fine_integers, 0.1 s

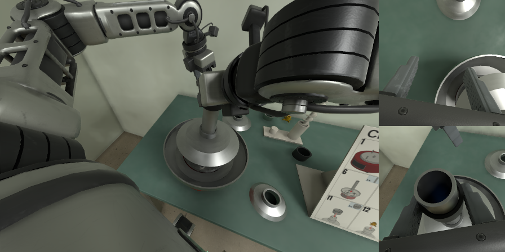R 355 150 329, 53 55 -64, 72 -69 0, 53. L 506 257 274, 31 -15 -94, -42 -91 0, 64. Base. Head 35 45. Camera 107 47 494, 58 41 -71, 57 -82 0
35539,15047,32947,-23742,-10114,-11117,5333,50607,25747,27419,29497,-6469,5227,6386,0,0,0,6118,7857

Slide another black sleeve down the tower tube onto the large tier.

35548,15031,29081,-23761,-10125,-11100,4337,50618,25728,27391,29498,-6472,5226,6386,-1,-3,0,6113,7856
